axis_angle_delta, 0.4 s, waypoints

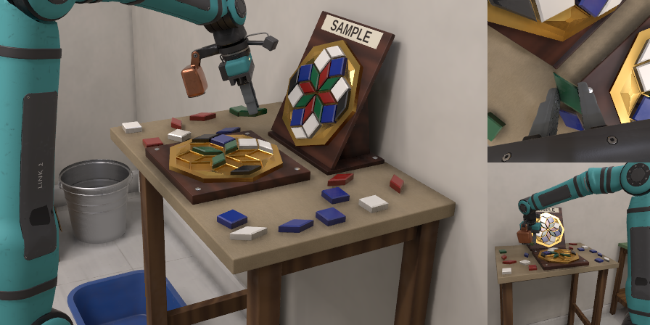R 661 292 77, 26 -17 -95, -54 -84 0, 25. Camera -67 -995 579, 44 80 -40, 88 -48 1

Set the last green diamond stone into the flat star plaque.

position: -7.8 -11.4 0.2; rotation: -0.01 0.02 -1.00 26.3; gripper: 0.0
